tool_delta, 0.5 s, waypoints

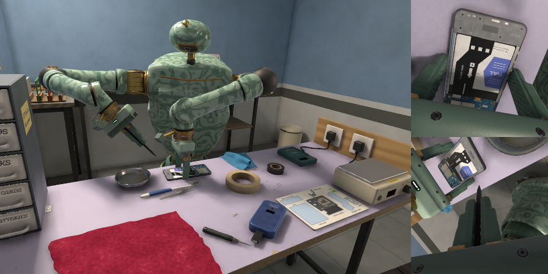R -203 313 786, 67 74 6, -74 67 2, 5. L -62 406 771, -1 100 -1, -38 1 93, 74. Base. Camera 419, 2 34 94, 100 -5 0

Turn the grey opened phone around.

R500500500501500499495 L500500500500500498497
